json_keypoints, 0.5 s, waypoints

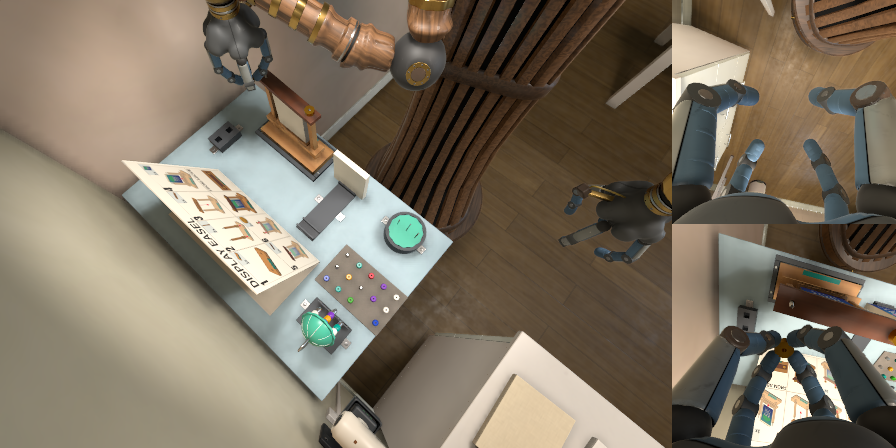R 262 -579 1082, 0 -2 -100, 80 60 -1, 20, tips 0 -19 179, 19 0 178, 0 21 178, -21 0 179. L 346 307 1014, 0 0 -100, -71 -71 0, 90, tips 0 55 179, 55 0 179, 0 -55 179, -54 0 179. Base. Camera 745 -161 1740, -28 -11 -95, -34 94 -1
{"right": {"points": [261.6, -577.1, 1202.1, 246.0, -591.2, 1082.2, 278.4, -566.9, 1082.0], "thumb": [0.0, -19.0, 179.1], "index": [19.0, -0.3, 178.4], "middle": [-0.3, 21.1, 178.5], "ring": [-21.1, 0.5, 178.7]}, "left": {"points": [345.8, 307.7, 1133.9, 307.2, 268.6, 1013.9, 384.7, 346.4, 1013.9], "thumb": [0.0, 54.8, 178.8], "index": [54.7, 0.0, 178.9], "middle": [0.0, -54.7, 178.9], "ring": [-54.3, 0.0, 179.1]}, "base": [0.0, 0.0, 0.000]}

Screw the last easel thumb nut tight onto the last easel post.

{"right": {"points": [226.4, -560.2, 1222.9, 216.4, -569.4, 1103.0, 236.1, -552.3, 1102.9], "thumb": [-1.0, -8.9, 173.9], "index": [6.1, -1.3, 171.5], "middle": [-0.8, 5.8, 170.7], "ring": [-5.5, 1.0, 170.1]}, "left": {"points": [346.7, 308.1, 1133.6, 308.1, 269.0, 1013.7, 385.6, 346.9, 1013.6], "thumb": [0.0, 54.7, 178.8], "index": [54.7, 0.0, 179.2], "middle": [0.0, -54.7, 179.2], "ring": [-54.7, 0.0, 179.2]}, "base": [-0.1, 0.1, 0.000]}
